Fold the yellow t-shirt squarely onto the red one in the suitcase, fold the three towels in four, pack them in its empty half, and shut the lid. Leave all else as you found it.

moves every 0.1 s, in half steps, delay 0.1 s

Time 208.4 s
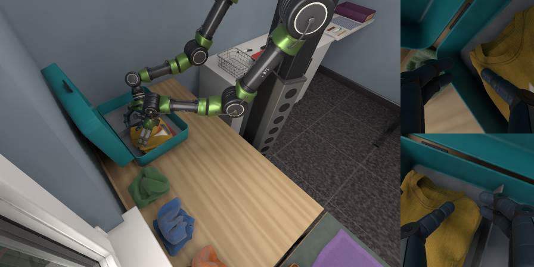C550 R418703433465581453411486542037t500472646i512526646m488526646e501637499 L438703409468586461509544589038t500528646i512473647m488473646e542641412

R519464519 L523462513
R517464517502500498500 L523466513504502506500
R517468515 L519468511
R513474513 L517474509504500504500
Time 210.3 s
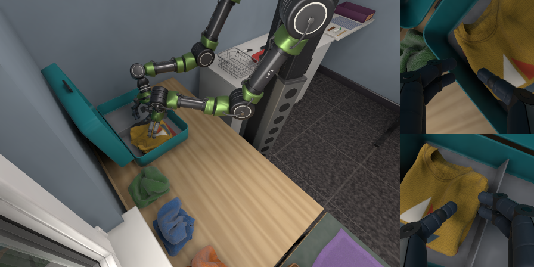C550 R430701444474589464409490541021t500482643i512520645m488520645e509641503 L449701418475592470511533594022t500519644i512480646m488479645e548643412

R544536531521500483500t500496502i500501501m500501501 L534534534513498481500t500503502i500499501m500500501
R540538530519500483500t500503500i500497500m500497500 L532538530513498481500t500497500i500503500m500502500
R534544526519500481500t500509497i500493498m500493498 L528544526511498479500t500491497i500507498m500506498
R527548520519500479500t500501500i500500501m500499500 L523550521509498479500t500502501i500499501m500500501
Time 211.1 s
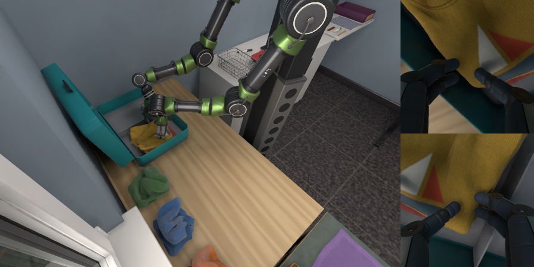C550 R440715451493598482408500540022t500480645i512519646m488519646e505639500 L457716427496598480515521597022t500520645i512480647m488481646e542641413

R508528504 L508528504
R506514502 L506514502500500500500
hold
hold
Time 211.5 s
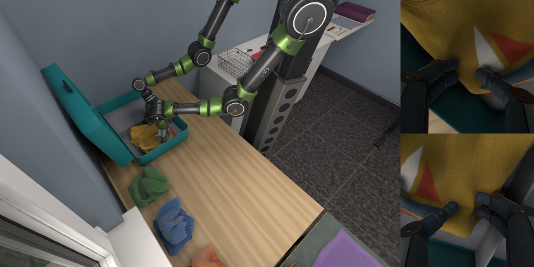C550 R441720452495599484408502540023t500479645i512519646m488520646e504638500 L458720427497598481515520597023t500520645i512480647m488481647e541641413

hold
Lt500502501
hold
L502500500
hold
hold
Lt500503500
hold
hold
hold
hold
Lt500502501
hold
hold
hold
Rt500499500 Lt500503501
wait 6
Rt500500501 Lt500503502
hold
hold
hold
Lt500503500
hold
hold
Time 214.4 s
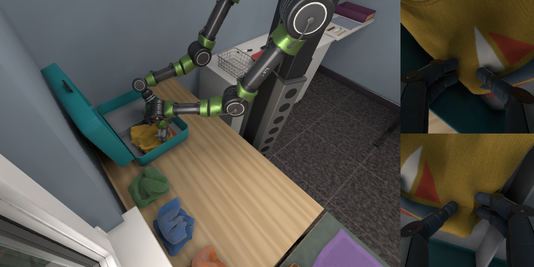C550 R441720452495599484408502540024t500479646i512519646m488520646e504638500 L458720427497598481515520597024t500521646i512480647m488481647e541641413

R502500502t500500499 L504502502
R504500504 L506502506
R506500506 L509502509
R506500508 L513502511
R509502509 L515502513
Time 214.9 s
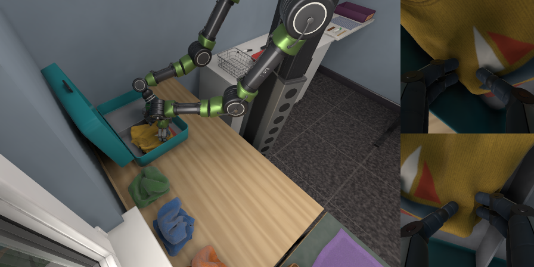C550 R441720453495599484408502540023t500479645i512519646m488520646e504638500 L459720428497598481515520597023t500521645i512480647m488481647e542641414

R509502511 L515504513
R509500511 L515504513
R509500509 L517504513
R509498509 L517502515
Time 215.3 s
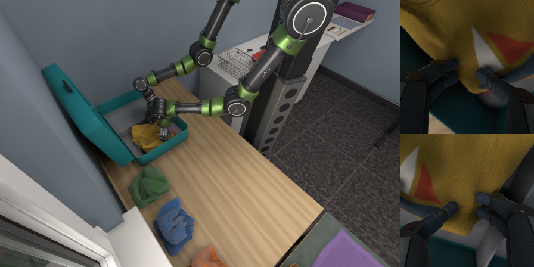C550 R442721454495599484408502540024t500479645i512519646m488520646e506639501 L460721430497598481515520597023t500520645i512480647m488481647e543642414

R511500509 L517502515
L515502513
R508498506 L513500509
R504486504 L510490505
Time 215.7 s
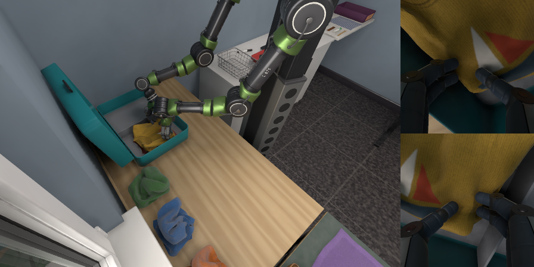C550 R444721456495599484408502540024t500479645i512519646m488520646e507640502 L462721432497598481515520597023t500520645i512480647m488481647e545642414

R502476504t500499501 L508478502
R502462502496500504500 L506466500498500504500t500504501
R502454502493500508500 L504456498496502508500
R502448502491500515500t500501499 L506448498497502514500t500501500
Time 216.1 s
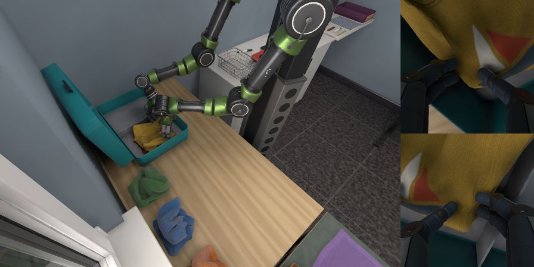C550 R444716456493598483408501540025t500478646i512519646m488520646e510641503 L463717432496598480515520597026t500524646i512480647m488481647e548643414

R500444504489500517500t500501499 L506442496495502518500t500498500
R502444504487500519500 L506444496495502520500t500497499
R500446502485500519500 L506446494493502520500
R500452502487500517500 L504452494495502516500
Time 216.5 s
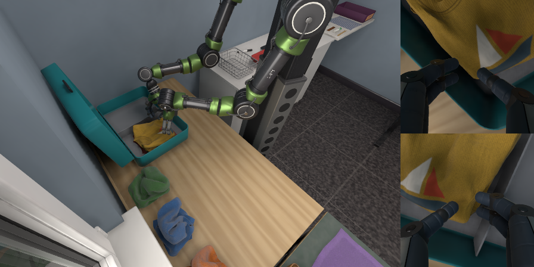C550 R443708456484596476408495540023t500479645i512519646m488520646e517644506 L463708431485596478513524596024t500522646i512480647m488481647e555645414

R500460502491500513500 L504460496495500512500
R500472502 L502472498498500508500
L502486498498500504500
L502494498
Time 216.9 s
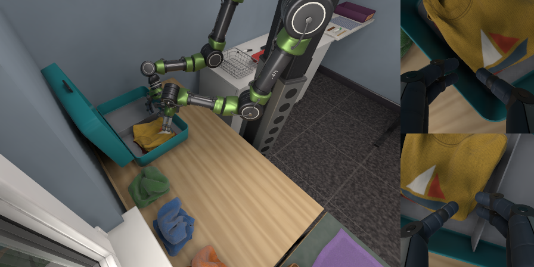C550 R443702457479594472409491540023t500479645i512519646m488520646e520645508 L464703431480595476512527596024t500521645i512480647m488481647e558646413

hold
hold
hold
R506490502500500504500t500499500i500501500m500501500 L503488490498506502500t500501500m500499500
R512480505502500508500t500498500i500503500m500503500 L505478480498514502500t500502500i500498500m500497500
